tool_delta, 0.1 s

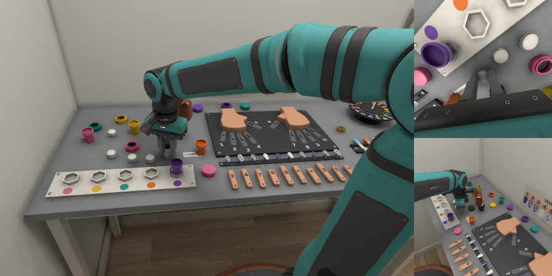R -94 506 616, 0 100 0, -97 0 26, 24. Camera 527, 3 59 81, 100 -5 0

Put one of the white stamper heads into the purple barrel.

R500500487500500500496
